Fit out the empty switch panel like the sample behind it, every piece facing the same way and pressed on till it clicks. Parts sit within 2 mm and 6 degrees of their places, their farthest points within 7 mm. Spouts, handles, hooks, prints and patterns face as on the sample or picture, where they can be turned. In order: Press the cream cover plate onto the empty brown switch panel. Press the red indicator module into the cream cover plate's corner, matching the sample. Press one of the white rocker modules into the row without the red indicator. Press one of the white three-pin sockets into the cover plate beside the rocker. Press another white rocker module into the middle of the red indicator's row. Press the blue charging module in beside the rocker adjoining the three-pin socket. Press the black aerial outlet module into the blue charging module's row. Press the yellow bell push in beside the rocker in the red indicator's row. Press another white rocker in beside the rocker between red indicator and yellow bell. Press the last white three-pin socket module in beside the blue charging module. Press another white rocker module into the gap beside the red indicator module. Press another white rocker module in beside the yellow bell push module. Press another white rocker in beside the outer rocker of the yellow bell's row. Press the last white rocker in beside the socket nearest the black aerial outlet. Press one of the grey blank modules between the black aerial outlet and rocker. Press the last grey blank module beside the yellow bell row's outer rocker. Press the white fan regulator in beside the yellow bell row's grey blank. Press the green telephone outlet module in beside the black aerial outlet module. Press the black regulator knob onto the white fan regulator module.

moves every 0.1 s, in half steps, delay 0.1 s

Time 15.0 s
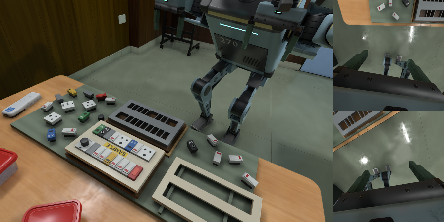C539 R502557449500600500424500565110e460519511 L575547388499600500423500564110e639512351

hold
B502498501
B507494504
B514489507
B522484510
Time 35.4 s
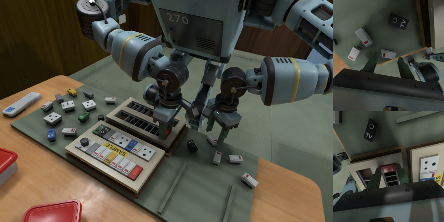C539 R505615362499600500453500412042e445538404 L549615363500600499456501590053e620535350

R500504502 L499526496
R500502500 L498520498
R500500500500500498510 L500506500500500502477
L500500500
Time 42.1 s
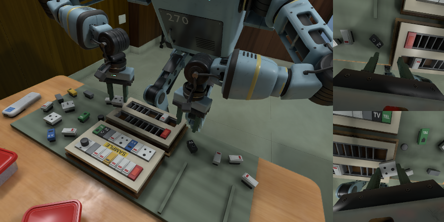C539 R460605393500600501401499513042e400535438 L523608365500600500417500555052e597543344

R626498470500408498500e586500405 L571500437500404500500e583484524
R624498469500410500500e593498412 L566504442500404500500e573486524
R618500468500418500500e597498423 L559510448500406500500e559488524
R607500472500430498500e591498438 L549518459500406500500e543496521
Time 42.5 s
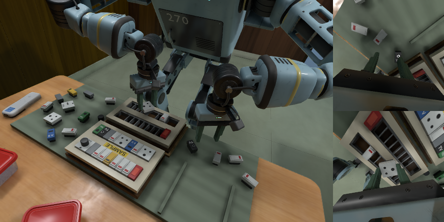C539 R490605385499600501420500440042e419535416 L540608350499600500403500478052e615540349

R592502475498442498500e583498453 L539526467500406498500e531504518
R571504483498458500500 L527530477498408498500e517510516
R549504487500472500500 L517528485498414500500e510512512
R528506493500486498500 L510520492500436500500
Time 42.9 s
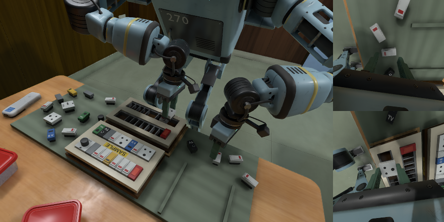C539 R508606380499600501449500414042e437534405 L548614344500600500440500420052e622540353

R513504496500494498500 L505510497500460500500
L500502500498482500500
R500500500
L498500500
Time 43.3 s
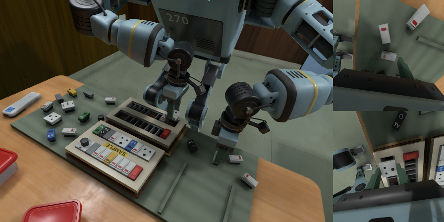C539 R511607379500600501453501412042e440535404 L549616343500600500462500407052e623542354

hold
hold
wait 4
R502512498500500502500
R505524497
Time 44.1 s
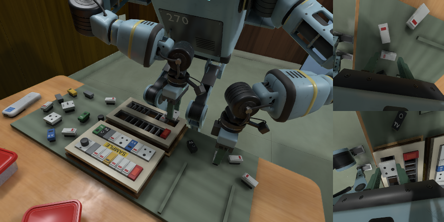C539 R511607379500600501453501412042e440535404 L549616343500600499462499407052e623542354

R504524499
R502518500
R500516500
R498516500
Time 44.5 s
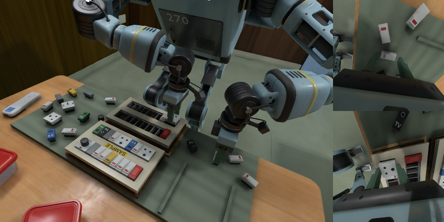C539 R512611379499600501453501412042e442538404 L549616343500600499462499407052e623542354

R498518500
R500522500
R500524500
R500528502
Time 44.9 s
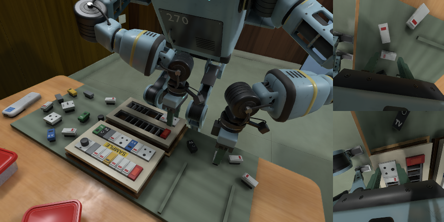C539 R511615379499600501453500412042e443540405 L549616343500600499462499407052e623542354

R500530502
hold
hold
R500516500 L500512498
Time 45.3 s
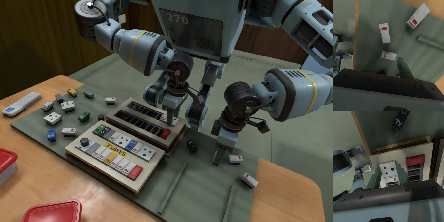C539 R511615379500600501453501412042e443540405 L549616343500600499462499407052e623542354

R500504500 L500522498
R500500500 L500516500
R500500500500500500510 L500504500500498500479
hold
